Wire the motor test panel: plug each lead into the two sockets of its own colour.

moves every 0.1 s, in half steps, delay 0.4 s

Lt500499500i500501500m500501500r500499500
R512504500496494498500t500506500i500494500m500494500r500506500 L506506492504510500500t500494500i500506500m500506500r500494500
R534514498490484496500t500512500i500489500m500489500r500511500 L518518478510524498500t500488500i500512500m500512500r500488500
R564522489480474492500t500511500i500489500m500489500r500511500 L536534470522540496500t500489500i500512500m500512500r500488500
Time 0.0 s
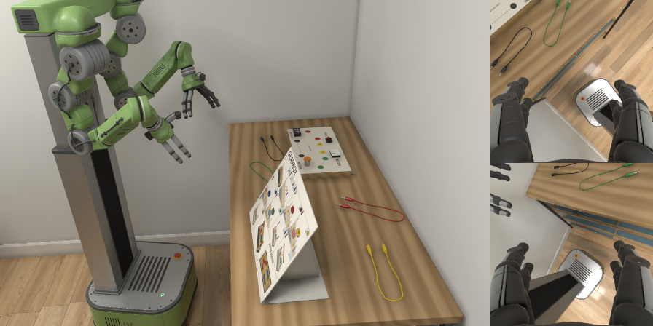C531 R429685604527579555547539421126t518426647i518574647m482574647r482426647e352674598 L447685677529590467429496429126t518574647i518426647m482426647r482574647e368673682

R588530481468468486500t500509499i500490499m500490499r500511499 L554548467534554492500t500491500i500511500m500511500r500489500
R602528469458464481500t500506500i500489500m500489500r500511500 L566554479546562487500t500494500i500511500m500511500r500489500
R603524457452464475500t500505500i500489500m500489500r500511500 L572552497554564481500t500495500i500511500m500511500r500489500
R597514447446466469500t500506500i500488500m500488500r500512500 L574542513558564477500t500495500i500511500m500511500r500489500
R587504441442468467500t500507500i500489500m500489500r500511500 L572530527562562473500t500493500i500511500m500511500r500489500
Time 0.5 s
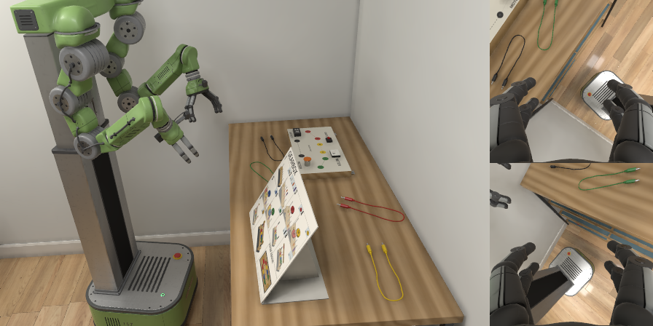C531 R439688603523583550560529425108t518438647i518562647m482562647r482438647e360675593 L452691672524593472416505446107t518562647i518439647m482439647r482561647e372674685

R581492435438468465500t500508500i500489500m500489500r500511500 L570518535564560471500t500492500i500511500m500511500r500489500
R575482433436466463500t500508500i500488500m500488500r500512500 L570508539566560469500t500491500i500512500m500512500r500488500
R571472433434466461500t500508500i500488500m500488500r500512500 L573498541568560469500t500491500i500512500m500512500r500488500
R567462435432468461500t500509500i500488500m500488500r500512500 L572488539570558469500t500491500i500512500m500512500r500488500
R561452437430470463500t500509500i500488500m500488500r500511500 L568478535570558469500t500492500i500511500m500511500r500489500
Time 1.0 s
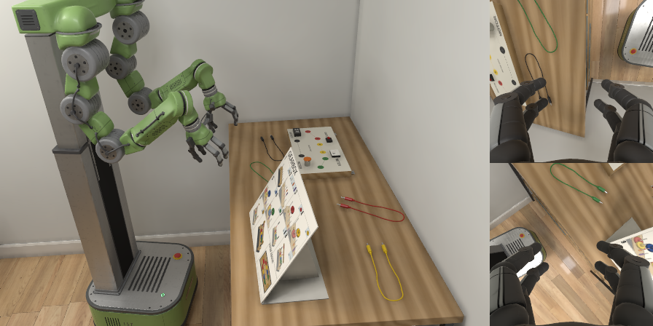C531 R465694589533593517582480447082t518448647i518546647m482546647r482455647e378676588 L472702675534594505406533511081t518552647i518455647m482455647r482545647e383677687

R555442441430472463500t500511500i500495500m500495500r500505500 L564472531572558469500t500490500i500506500m500506500r500494500
R547434445428472463500t500512500i500495500m500495500r500505500 L558466527576556469500t500488500i500505500m500505500r500495500
R539426450426474463500t500512500 L552460521578552469500t500491500i500501500m500501500r500499500
R531420456426476463500t500510498i500481495m500481495r500519495 L544456515580550469500t500489497i500519494m500519494r500481494
R526414460424480463500t500502500i500499500m500499500r500501500 L538454512582548469500t500497500i500501500m500501500r500499500
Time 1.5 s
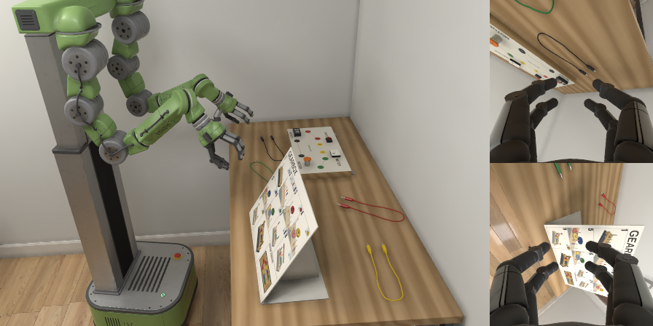C531 R485684571563575478577436499051t518462647i518528647m482528647r482472647e381678588 L493699685566569530440526575051t518538647i518472647m482472647r482528647e381679688

R518412466422482465500t500501500 L530452508586546471500t500492498i500509497m500509497r500491497
R510408472420486465500t500499501 L524452504588542471500t500501501i500492502m500492502r500508502
R500408478418490467500 L516458500590540471500
R494408484416494469500 L510462496592538471500t500503501r500507502
R486410490414496469500 L502468494594534471500
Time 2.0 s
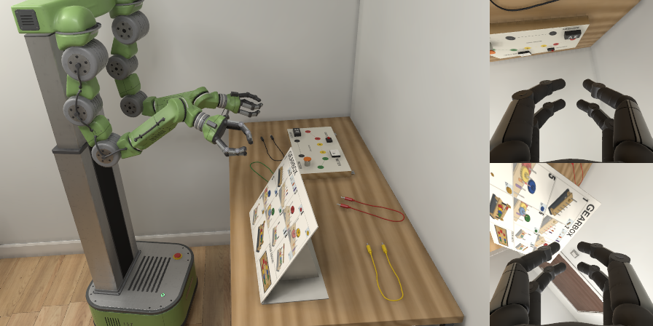C531 R496663558587528459549436560028t518475646i518519645m482519645r482481645e374681589 L507687689593525526482471594027t518525646i518481645m482481645r482519645e374680689

R480414496412500471500 L498472492594532471500
R474420502408504473500 L494484490596530475500
R472424508406506473500 L492492486596530477500
R472434514404508477500 L490504486594532477500
R470442518402510479500 L488512486594534477500
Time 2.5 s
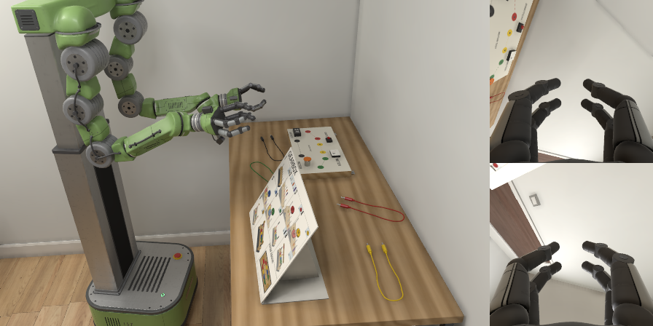C531 R496637554590473466531487594034t518475647i518525647m482525647r482475647e369682589 L511677686599490497492411545033t518525646i518476646m482476646r482525647e371679687

R472456522402512481500 L484520488594536479500
R474466526402512483500 L480526490594538481500
R478480526402512487500 L480532496590540483500
R480492526400510489500 L478534500588544485500
R484506522400508491500 L478532506586548485500
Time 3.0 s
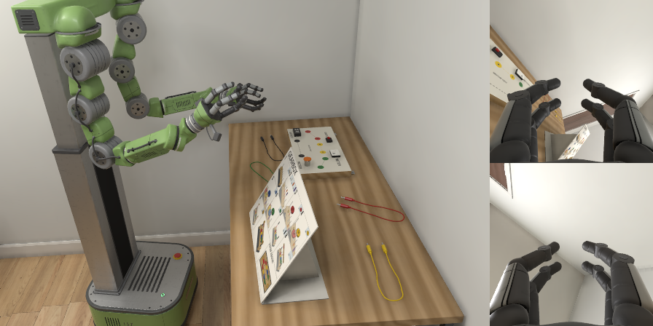C531 R489619559580440501542557571034t518475647i518525647m482525647r482475647e372683589 L509677682590490457473410466034t518525646i518475646m482475646r482525647e378680684

R486516518402506495500 L480530512582550485500
R488526512404504497500 L486524516574550487500
R490534506404502499500 L490512516564548491500
R492544498404496501500 L496502512550538493500
R492548492404492505500 L502494506534528496500
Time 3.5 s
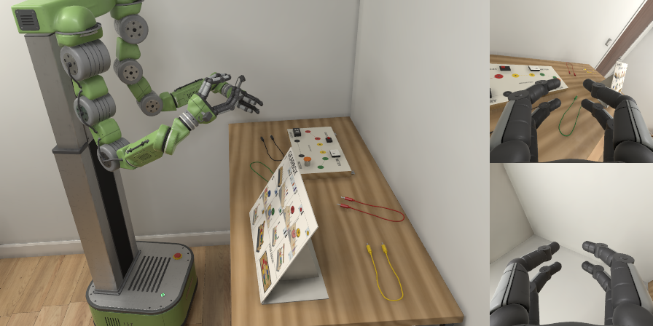C531 R485618567576454545553585496034t518475647i518525647m482525647r482475647e381682582 L503688681568525431440464429034t518525646i518475646m482475646r482525647e390680689

R492552484406488505500 L502494502518516498500
R492554476408484505500 L500494502
R496552474416482505500
R504548474426480505500 L498498500500500500500
R510538480442482505500
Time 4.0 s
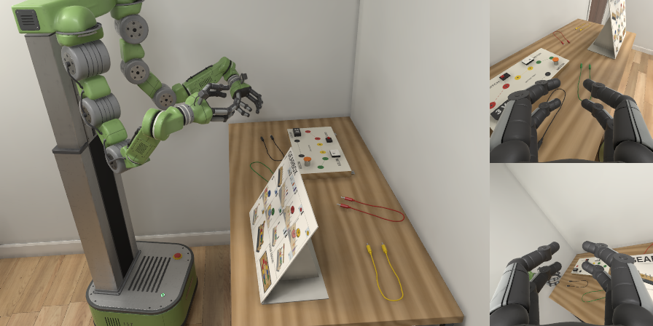C531 R483630568575505566554552434034t518475647i518525647m482525647r482475647e392677569 L501691684546553429416500445034t518525646i518475646m482475646r482525647e404676696

R512528486458486505500
R508516492476492502500
R502506498
hold
hold
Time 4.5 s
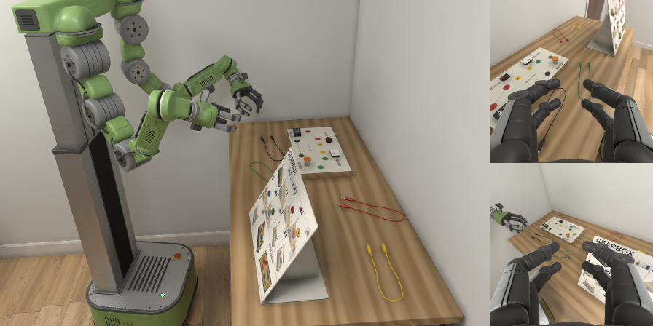C531 R484644561564550559565505424034t518475647i518525647m482525647r482475647e403669560 L501691684545554429416500446034t518525646i518475646m482475646r482525647e405676696

hold
hold
hold
R496498502 L498498500
hold
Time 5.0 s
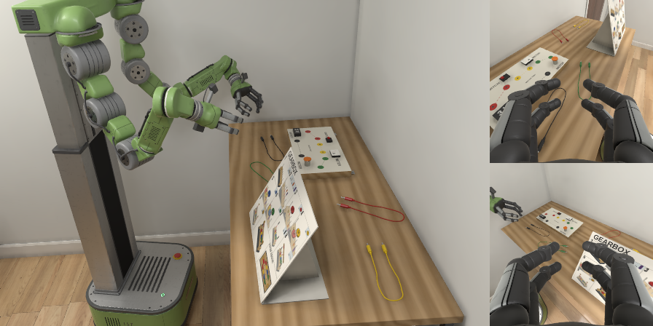C531 R485646560562554557567500426034t518475647i518525647m482525647r482475647e405667560 L501691684545554429416500446034t518525646i518475646m482475646r482525647e405676696

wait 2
B504501500
B513504498
L500500502 B525508497
B536512495
R512504504498500502500 B544514495
B547515494
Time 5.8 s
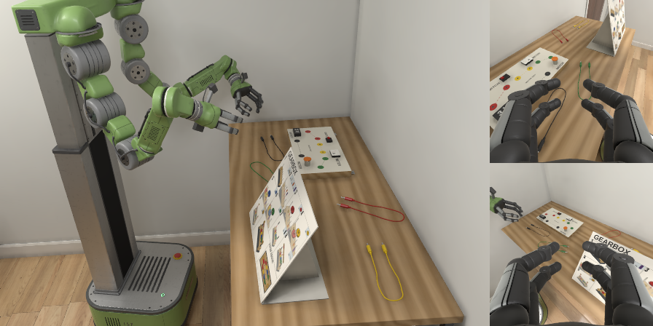C531 R484645560562554557567500426034t518475647i518525647m482525647r482475647e406667560 L501690684545554429416500446034t518525646i518475646m482475646r482525647e406676696

B545515494
B540513495
R486494500 B531510496
B520506498
hold
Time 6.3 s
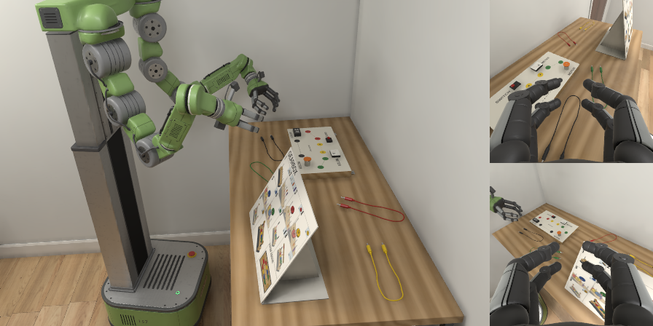C531 R503646562563555555566500425034t518475647i518525647m482525647r482475647e424667562 L522691685544554429415500447034t518525646i518475646m482475646r482525647e426676699

hold
hold
hold
hold
hold
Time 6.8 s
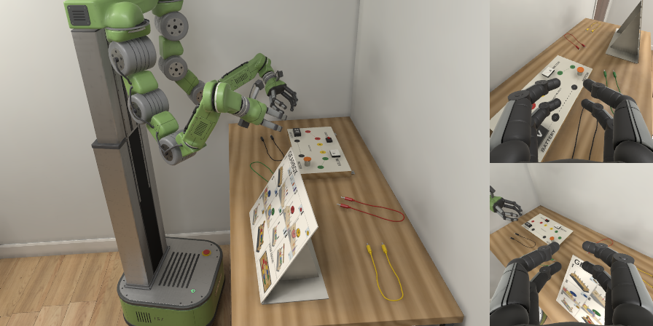C531 R518646563564555554565500424034t518475647i518525647m482525647r482475647e438667564 L538691686543554428414500449034t518525646i518475646m482475646r482525647e441676701

hold
hold
hold
R494498504t500501500i500499500m500499500r500501500
R500510520498496500500t500505500i500495500m500495500r500505500 L498496496
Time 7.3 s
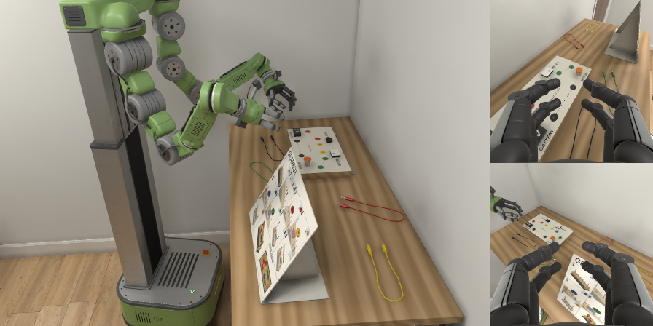C531 R517646563564555555565500424034t518475647i518525647m482525647r482475647e438667564 L537691686543554428414500448034t518525646i518475646m482475646r482525647e442676701

R509526544496490502500t500505500 L504496492500498500500
R517544570492482502500t500501499i500498499m500498499r500502499 L508494488502494502500
R519558590488476502500t500510497i500485495m500485495r500515495 L508490482504492504500
R517568596486474504500t500502500i500498500m500498500r500501500 L506488478502488502500
R515574594482474504500t500508497i500488496m500488496r500512496 L506486478502486500500
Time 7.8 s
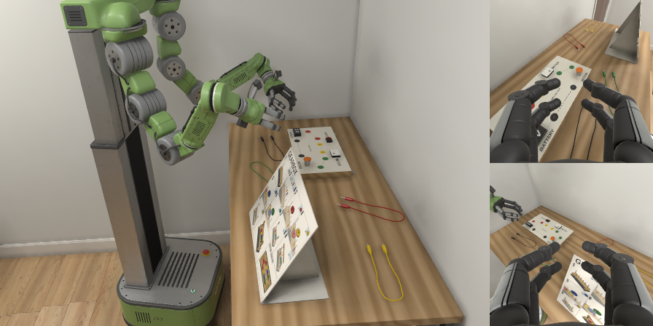C531 R517646564563555555566500425032t518476647i518524647m482524647r482476647e438668565 L537690686543554428414500448034t518525646i518475646m482475646r482525647e441676701

R515578588476472504500t500497501i500506502m500506502r500494502 L504488480502486500500
R515582582472470504500i500505502m500505502r500495502 L504488482502490500500
R515588574470468506500 L504492488
R515592568466466506500t500498501 L502496492
R513594560462464504500
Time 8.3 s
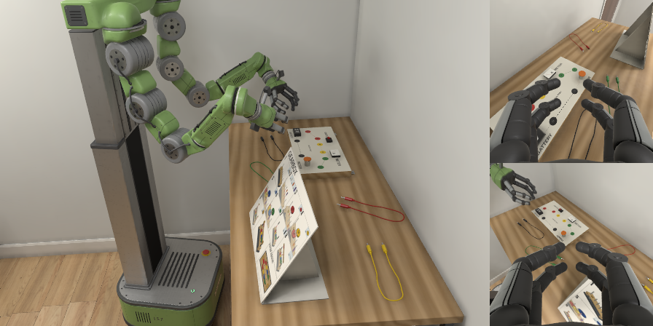C531 R522663587549563560580494440014t518484645i518514645m482514645r482486645e438672577 L539688681548557433419500441034t518525646i518475646m482475646r482525647e440676698

R513592550460460504500 L498498500
R510592538456456505500
R512592528454454505500
R514590518452452507500
R516586510452450509500
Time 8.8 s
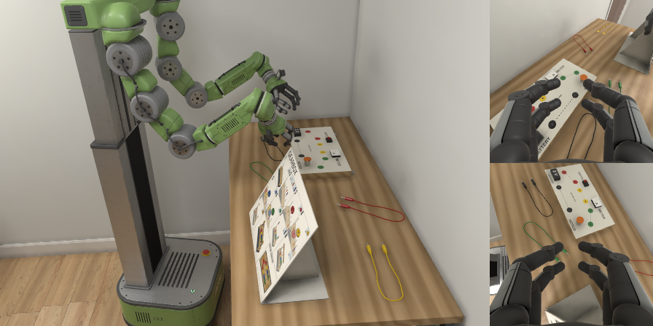C531 R525685604530580552593486467022t518481646i518519647m482519647r482481647e442674587 L541687678551557436422500438034t518525646i518475646m482475646r482525647e439676697

R516574502458452509500
R514564498466460506500
R510546496476472502500
R504530496486484500500
R502514496494492500500
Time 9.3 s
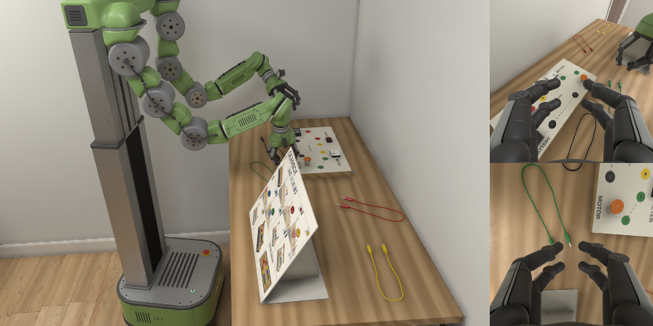C531 R529713612506598519598490519022t518481646i518519647m482519647r482481647e450671596 L541687678551557436422500438034t518525646i518475646m482475646r482525647e439676697

hold
hold
hold
hold
hold
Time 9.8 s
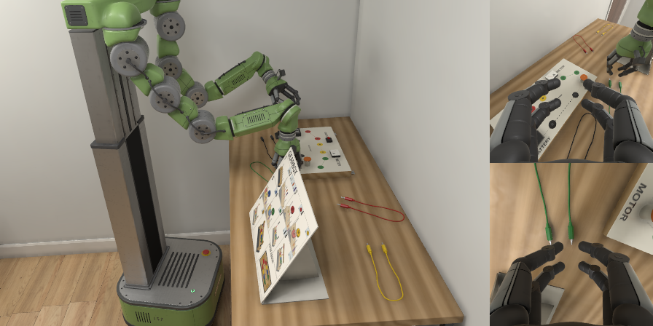C531 R532725611499600500590501543022t518481646i518519647m482519647r482481647e455668601 L541687678551557436422500438034t518525646i518475646m482475646r482525647e439676697

R498498498
hold
R498498498
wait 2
R498518500
R496542500500498500500
R496556502500496500500
R496558502500496498500
R496544502500496498500
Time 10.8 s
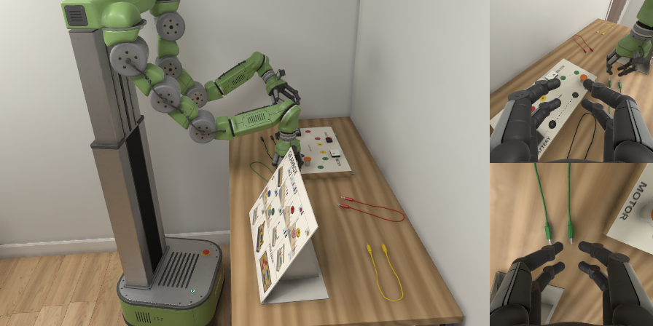C531 R532725611500600500590500543022t518481646i518519647m482519647r482481647e455667601 L541687678551557436422500438034t518525646i518475646m482475646r482525647e439676697

R496526500
R498510500
hold
R496502498i500501500
Rt500502500i500497500m500497500r500503500
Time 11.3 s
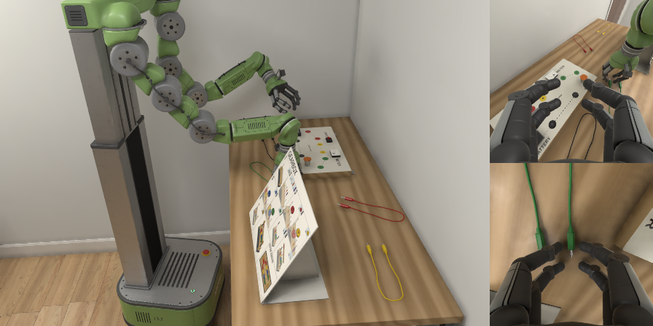C531 R532739611500600500589500546022t518481646i518519647m482519647r482481647e455668601 L541687678551557436422500438034t518525646i518475646m482475646r482525647e439676697

Rt500505500i500495500m500495500r500505500
Rm500495500
Rt500505500i500495500m500495500r500505500
Rt500504500i500495500m500495500r500505500
Rt500504500i500495500m500495500r500505500
Rt500499500i500499500m500495500r500505500
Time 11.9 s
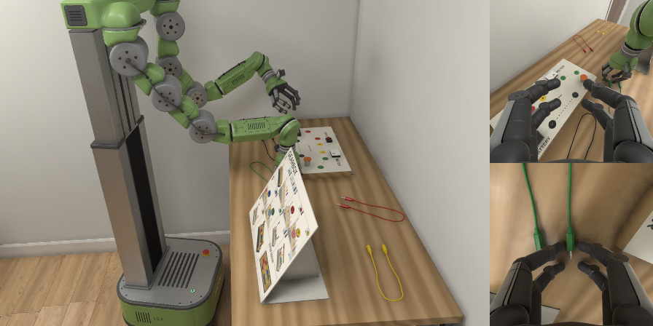C531 R532739611500600500589500546018t518483646i518517647m482517647r482482647e455668601 L541687678551557436422500438034t518525646i518475646m482475646r482525647e439676697

Rt500499500m500495500r500505500
Rm500495500r500505500
Rm500495500r500505500
Rt500505498i500493497m500495497r500505497
Rt500509496i500487495m500489494r500511494
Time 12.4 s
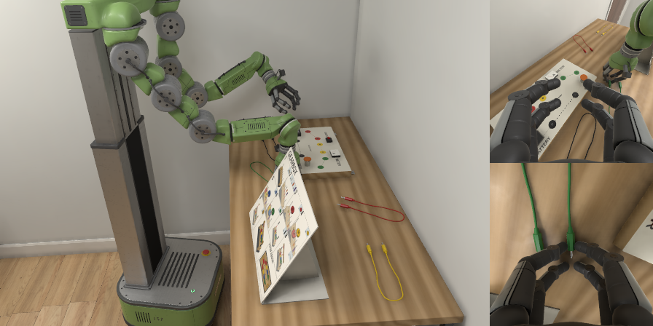C531 R532739611500600500589500546009t518488647i518513647m482511647r482489647e455668601 L541687678551557436422500438034t518525646i518475646m482475646r482525647e439676697

Rt500512495i500483492m500485491r500515491
Ri500484493
Rm500486493r500514493
hold
hold
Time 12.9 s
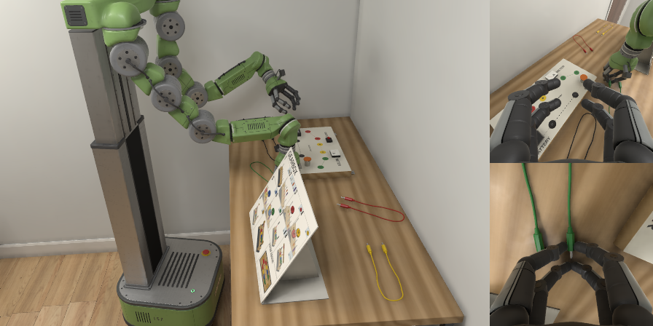C531 R532739611500600500589500546008t518488646i518511646m482506646r482494646e455668601 L540687678551557436422500438034t518525646i518475646m482475646r482525647e439676697

R496492498 L508502488500498502500
R496480498500502500500 L520508474498494504500
R500454500502508496500 L533516456498486506500
R502428500504516492500 L545522443498476508500
R498406498508528486500 L551524433500468504500
R494392496514542478500 L551524431502464498500
R488388496520552474500 L547522437504470494500
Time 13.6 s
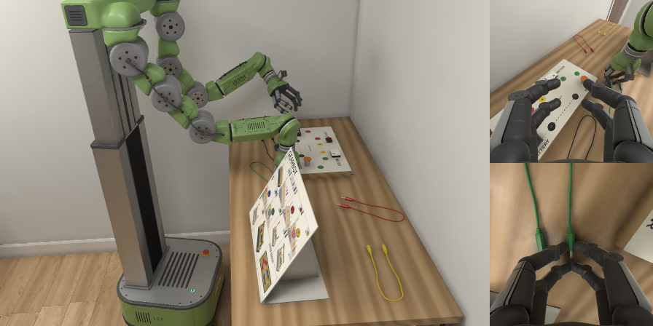C531 R531737611500600500589500545006t518489646i518511646m482505645r482494645e455668601 L543687676551558436423499436034t518525646i518475646m482475646r482525647e440676697

R484390498524558474500 L541518445504480492500
R482396500530562472500 L530514460502490494500
R482398500534564472500e458524489 L520508474502496496500e508498494
R478398500540562472500 L510504488
R478400500544560471500 L502500496500500498500
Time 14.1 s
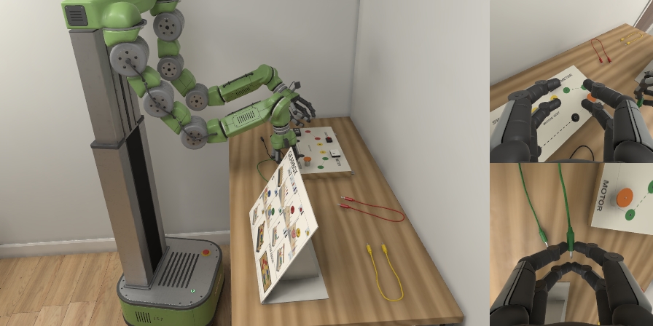C531 R531713611517598507597482516006t518489646i518511646m482505645r482494645e446673599 L557694660564559451441497419034t518525646i518475646m482475646r482525647e442677691

R478398502550560471500
R478396502554556473500
R480392504558552473500
R484390506562546473500
R492382510562540475500
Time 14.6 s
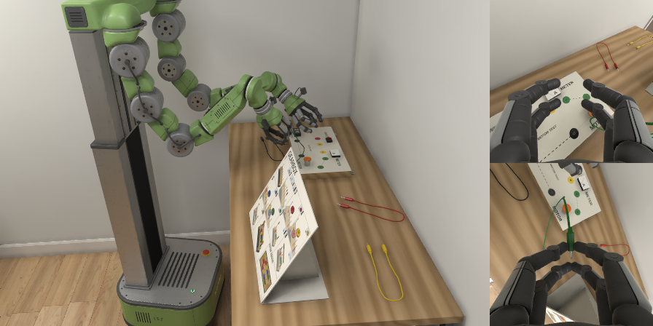C531 R528686612549585518581463455006t518489646i518511646m482505645r482494645e434678596 L562696654568558455445500416034t518525646i518475646m482475646r482525647e444676689

R502374516556530479500
R520372524538516488500
R542378529520502494500
R568392535506496498500
R589410541502492498500
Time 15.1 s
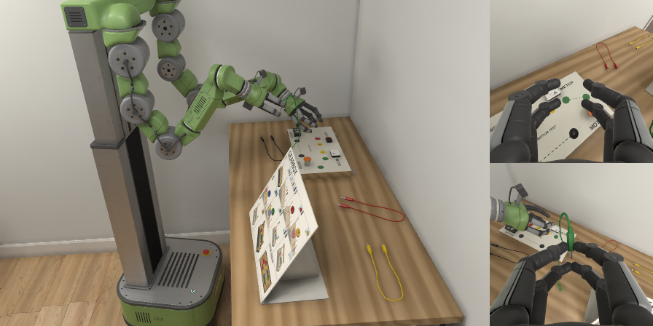C531 R524656613577558527542486410006t518489646i518511646m482505645r482494645e426679595 L562697654568558455445500416034t518525646i518475646m482475646r482525647e444677689

R603434545500492498500
R611454543500492498500
R606472539500494498500
R596484533500496498500
R576492525
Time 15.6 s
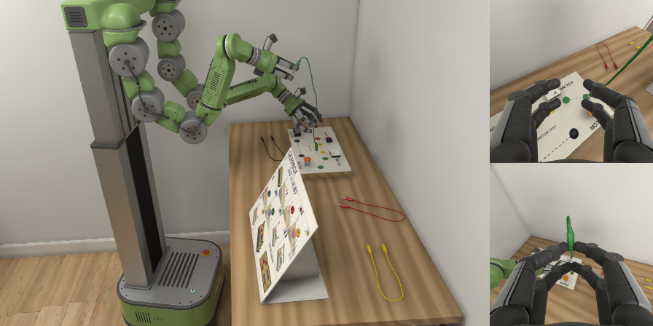C531 R539626622581548534538501408006t518489646i518511646m482505645r482494645e451664598 L562697654568558455445500416034t518525646i518475646m482475646r482525647e444677689

R552498517500498498500
R524500508
R506502500
hold
hold
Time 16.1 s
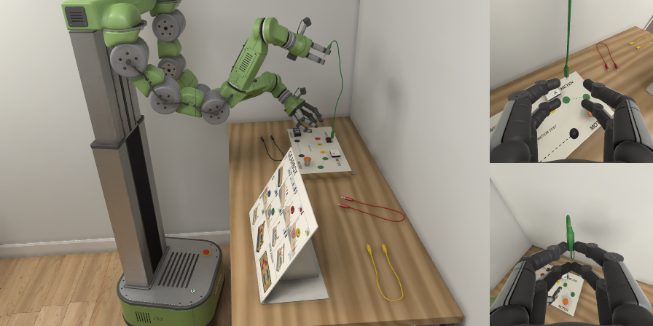C531 R566619632579548538543501410006t518489646i518511646m482505645r482494645e469649602 L562697654568558455445500416034t518525646i518475646m482475646r482525647e444677689

hold
hold
hold
hold
hold
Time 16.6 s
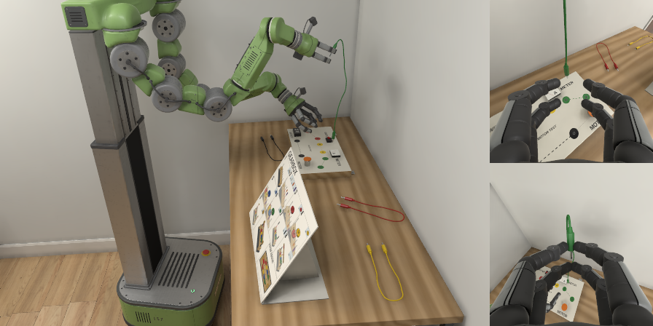C531 R569619633579547538543501410006t518489646i518511646m482505645r482494645e470648602 L562697654568558455445500416034t518525646i518475646m482475646r482525647e444677689

hold
hold
hold
hold
hold
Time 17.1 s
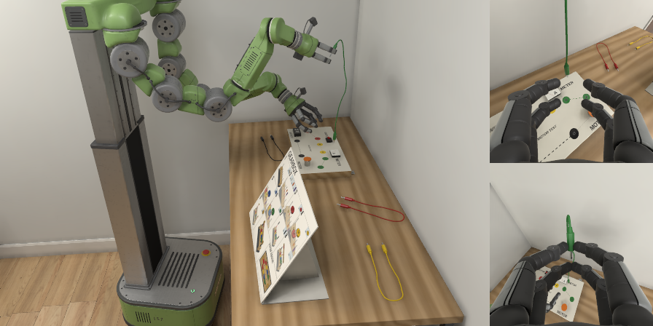C531 R569619633579547538543501410006t518489646i518511646m482505645r482494645e470648602 L562697654568558455445500416034t518525646i518475646m482475646r482525647e444677689

hold
hold
hold
hold
hold
